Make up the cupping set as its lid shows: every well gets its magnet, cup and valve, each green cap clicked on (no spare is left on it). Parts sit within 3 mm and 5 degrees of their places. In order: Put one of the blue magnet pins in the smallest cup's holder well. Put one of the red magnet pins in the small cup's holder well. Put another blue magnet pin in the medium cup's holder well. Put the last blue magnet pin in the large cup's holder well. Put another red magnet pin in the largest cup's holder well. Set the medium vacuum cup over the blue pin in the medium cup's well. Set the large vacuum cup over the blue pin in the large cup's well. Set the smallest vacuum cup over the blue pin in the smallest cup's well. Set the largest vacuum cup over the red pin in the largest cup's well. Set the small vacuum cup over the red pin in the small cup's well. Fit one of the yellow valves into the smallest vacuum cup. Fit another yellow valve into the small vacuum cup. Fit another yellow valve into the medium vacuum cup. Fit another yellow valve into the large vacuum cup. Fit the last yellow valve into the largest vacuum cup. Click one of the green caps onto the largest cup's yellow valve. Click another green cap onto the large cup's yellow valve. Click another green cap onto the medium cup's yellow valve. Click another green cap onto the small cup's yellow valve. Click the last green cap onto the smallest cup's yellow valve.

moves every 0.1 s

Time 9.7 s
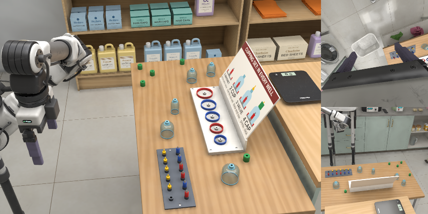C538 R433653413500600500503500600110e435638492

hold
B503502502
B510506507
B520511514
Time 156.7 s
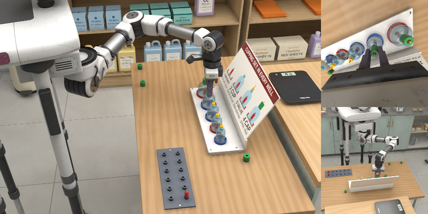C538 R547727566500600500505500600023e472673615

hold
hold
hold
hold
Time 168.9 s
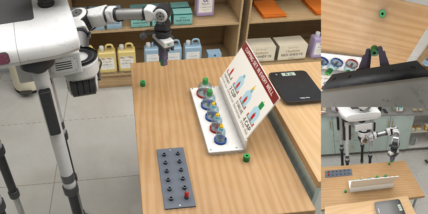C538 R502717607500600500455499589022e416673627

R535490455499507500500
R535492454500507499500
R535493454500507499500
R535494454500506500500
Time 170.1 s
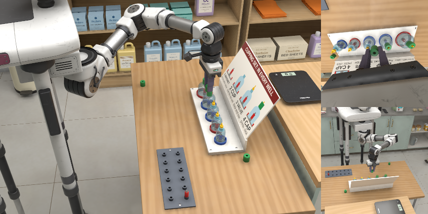C538 R546713551500600500475500597022e477664609

R514512482
R506508493
R502503498
hold
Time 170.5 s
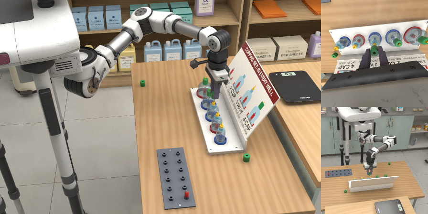C538 R549717546500600500476500597022e482665606

hold
hold
R500509501
R500518501
R500522501
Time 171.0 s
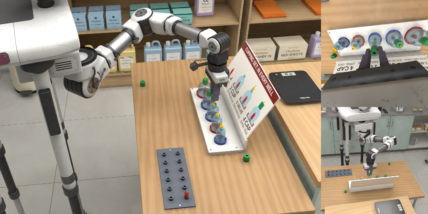C538 R549720546500600500476500597022e483667606

R500519500500501500500
R500513500500508499500
R500508500500516500500
R500504500500520500500
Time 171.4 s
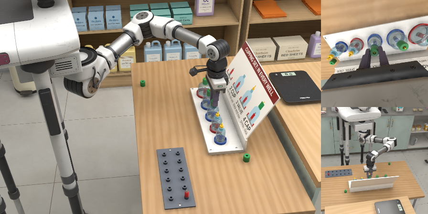C538 R549726546500600500487500599022e483670607

R500503500500519500500
R500501500500512500500
hold
hold
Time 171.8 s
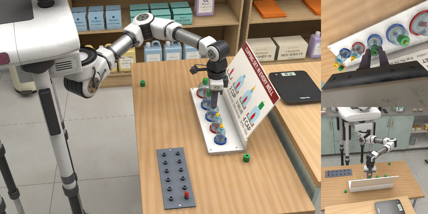C538 R549727546500600500505500600022e483672607

hold
R500501500
R500502500500500500510
hold
R500501500
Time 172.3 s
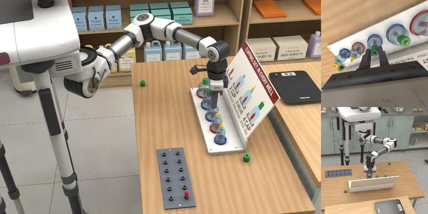C538 R549727546500600500505500600022e483672607

hold
hold
hold
R500498500
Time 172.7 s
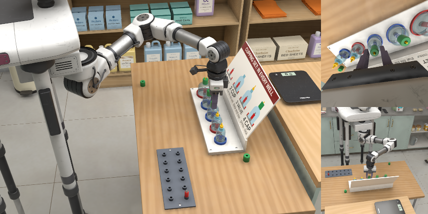C538 R549727546500600500505500600032e483672607

R500490500
R500483500
R499486500
hold
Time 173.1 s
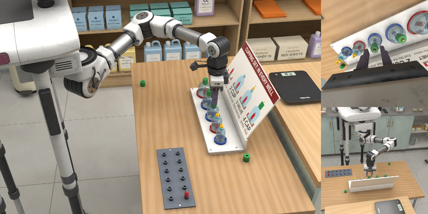C538 R549723546500600500505500600032e483670607

R500500500
R500500500500500500477
R500500500
R500500500
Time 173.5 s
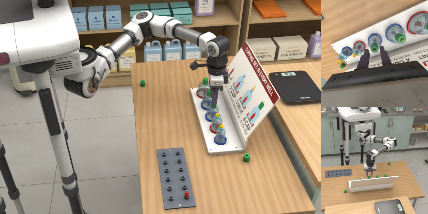C538 R549722546500600500505500600023e483670607

hold
hold
hold
R500501500
R500505500
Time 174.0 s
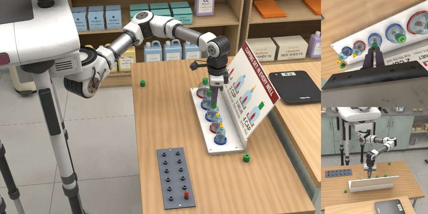C538 R549723546500600500505500600008e483670607

R500509500
R500512500
R500515500
R501517500
